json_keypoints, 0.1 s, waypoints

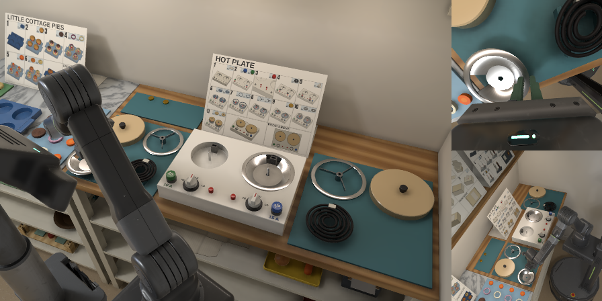R 227 514 50, 1 0 -100, -5 -100 0, 13. Base. Camera -202 -392 1019, 55 44 -71, 62 -79 -1
{"arm": {"points": [226.0, 515.0, 169.5, 227.4, 531.0, 49.5, 225.8, 498.0, 49.6]}, "base": [0.0, 0.0, 0.000]}

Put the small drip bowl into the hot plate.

{"arm": {"points": [225.9, 515.2, 184.4, 227.1, 525.0, 64.4, 226.1, 505.0, 64.4]}, "base": [0.8, -0.7, 0.000]}
